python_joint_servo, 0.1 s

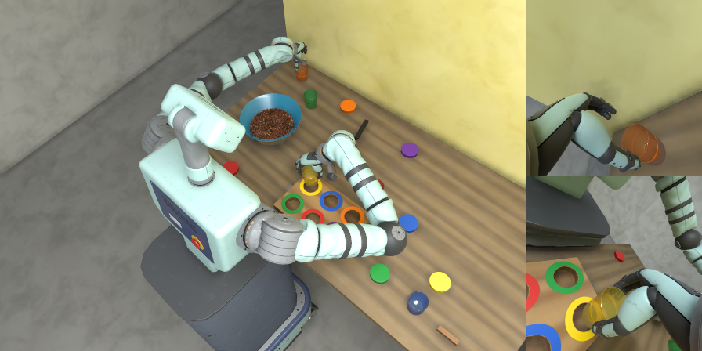R joints 55 47 -46 118 120 -91 -11, 359 -61 105, 0 -1 -100, -35 94 -1, 46, tips 13 8 105, 18 67 105, 4 68 105. L joints 68 41 -44 55 50 -70 71, 732 319 98, 16 7 -99, -92 -36 -17, 70, tips 12 2 104, 18 -80 105, 3 -81 105. Torso joints 239. Base. Camera -177 -607 1292, 30 46 -83, 70 -70 -13
right.servo_j([0.966, 0.812, -0.797, 2.066, 2.088, -1.597, -0.191])
right.gripper.move(0.046)
right.move_thumb(0.013, 0.008, 0.105)
right.move_index(0.018, 0.067, 0.105)
right.move_middle(0.004, 0.068, 0.105)
left.servo_j([1.189, 0.719, -0.769, 0.967, 0.867, -1.230, 1.241])
left.gripper.move(0.070)
left.move_thumb(0.012, 0.002, 0.104)
left.move_index(0.018, -0.080, 0.105)
left.move_middle(0.003, -0.081, 0.105)
torso.move(0.239)
base.move(0.000, 0.000, 0.000)

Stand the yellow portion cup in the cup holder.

right.servo_j([0.954, 0.805, -0.801, 2.063, 2.068, -1.589, -0.197])
right.gripper.move(0.032)
right.move_thumb(0.013, 0.012, 0.105)
right.move_index(0.018, 0.065, 0.105)
right.move_middle(0.004, 0.066, 0.105)
left.servo_j([1.189, 0.719, -0.769, 0.966, 0.867, -1.229, 1.240])
left.move_index(0.018, -0.081, 0.105)
